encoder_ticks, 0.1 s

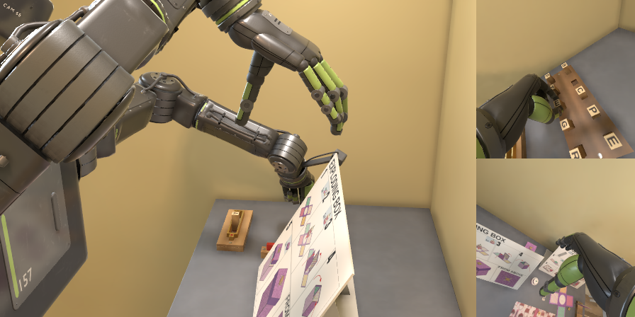R joints 133 3 -84 80 -85 97 -103, 419 81 1259, 0 0 -100, 100 0 0, 96, tips 15 -12 123, 21 106 124, 4 106 125, -13 107 122, -28 104 102. L joints 86 83 -107 91 49 -73 116, 413 618 847, 14 0 -99, 2 -100 0, 3, tips 15 -33 124, 16 -59 125, 7 -44 70, -10 -40 62, -21 -39 56. Torso joints 396. Base. Camera 494 -648 1504, -17 91 -38, 98 18 -2
3563,2083,1094,2955,1080,3156,881,96,15,-12,123,21,106,124,4,106,125,-13,107,122,-28,104,102,3027,2991,834,3086,2610,1213,3364,3,15,-33,124,16,-59,125,7,-44,70,-10,-40,62,-21,-39,56,396,0,0,2048

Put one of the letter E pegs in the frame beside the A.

3563,2083,1094,2956,1080,3157,881,96,15,-12,123,21,106,124,4,106,125,-13,107,122,-28,104,102,3046,3012,855,3108,2614,1188,3329,0,16,-43,121,17,-49,122,7,-44,68,-10,-40,60,-20,-39,55,396,0,0,2048
